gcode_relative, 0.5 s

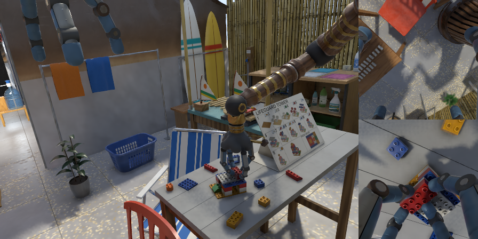R 509 -138 81, 0 0 -100, 43 90 0, 25, tips 0 -22 178, 38 0 178, 0 22 178, -39 0 178. L 368 479 633, 0 0 -100, 0 -100 0, 195, tips 0 110 179, 110 0 179, 0 -110 179, -110 0 179. Base. Camera -65 572 642, 75 -57 -33, -63 -77 -10

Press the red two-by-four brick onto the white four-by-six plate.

T1 G91 G1 X0.0 Y0.2 Z7.5 A0.0 B0.2 C0.0 S30.1
T1 M100 (thumb) 0.0 -23.2 11.2
T1 M100 (index) 30.9 -0.1 14.3
T1 M100 (middle) -0.3 30.4 18.5
T1 M100 (ring) -30.7 0.2 14.0
T2 G91 G1 X-0.2 Y-0.3 Z0.1
